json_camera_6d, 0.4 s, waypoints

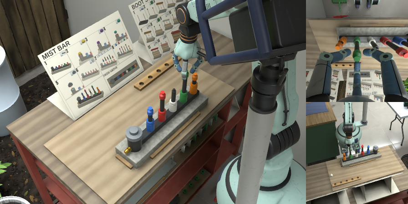R 121 -113 1273, 0 69 73, -95 23 -21, 35, tips 0 -26 146, 22 13 146, -22 13 147. Base. Camera 1082, 0 -68 -73
{"arm": {"position": [0.121, -0.113, 1.273], "rotation": [0.307, 0.689, -0.656, -0.952, 0.225, -0.208], "gripper": 0.035, "thumb": [0.000, -0.026, 0.146], "index": [0.022, 0.013, 0.146], "middle": [-0.022, 0.013, 0.147]}, "base": [0.000, 0.000, 0.000]}

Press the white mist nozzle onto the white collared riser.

{"arm": {"position": [0.135, -0.180, 1.264], "rotation": [0.306, 0.688, -0.657, -0.952, 0.225, -0.208], "gripper": 0.037, "thumb": [0.000, -0.026, 0.146], "index": [0.023, 0.014, 0.147], "middle": [-0.023, 0.014, 0.147]}, "base": [0.000, 0.000, 0.000]}
